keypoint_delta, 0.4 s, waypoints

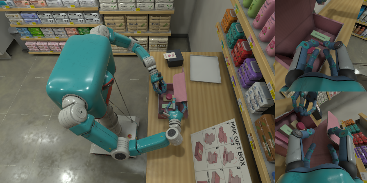R 180 858 463, 18 19 96, 94 -31 -12, 55, tips 0 -32 123, 33 0 123, 0 36 124, -32 0 123. L 117 931 592, 38 51 -77, -48 -61 -63, 20, tips 0 17 124, 17 0 123, 0 -17 123, -17 0 124. Base. Camera 1891, -4 84 54, 100 5 0

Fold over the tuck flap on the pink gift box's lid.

R490458422503473505498532493t500500500i494500499m500496500r500500500 L501514499497501500501506507t500500500i500500500m500500500r468500503 B500500500
